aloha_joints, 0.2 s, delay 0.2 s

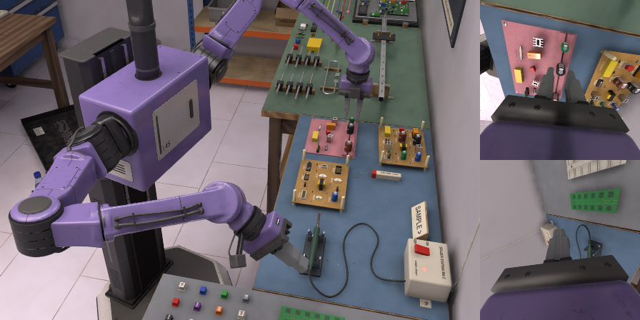R joints 115 70 68 118 52 54 119, 594 -246 953, 74 21 -64, -62 -17 -77, 0. L joints 158 30 -16 99 -9 -62 -70, 462 465 880, 0 -1 -100, 97 25 0, 25. Torso joints 638. Base. Camera 835 -920 1748, -39 70 -60, 87 49 -1
[2.761, 0.530, -0.277, 1.733, -0.155, -1.075, -1.226, 0.27, 2.010, 1.226, 1.187, 2.059, 0.904, 0.950, 2.084, 0.00, 0.638, 0.000, 0.000, 0.000]

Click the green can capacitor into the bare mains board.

[2.736, 0.604, -0.335, 1.682, -0.206, -1.044, -1.302, 0.27, 2.010, 1.227, 1.186, 2.059, 0.904, 0.950, 2.084, 0.00, 0.638, 0.000, 0.000, 0.000]
